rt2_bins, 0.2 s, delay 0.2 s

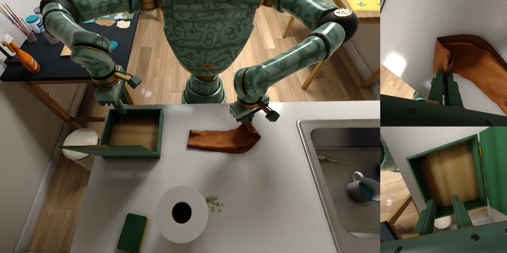R 498 -291 176, 1 1 -100, 100 -7 1, 30. L 503 124 87, -6 19 -98, 42 -89 -19, 5. Base. Camera 858 -59 662, -50 -3 -87, 0 100 -3

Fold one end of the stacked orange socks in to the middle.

0 128 128 128 128 128 128 186 137 114 116 129 129 118 255 128 128 128
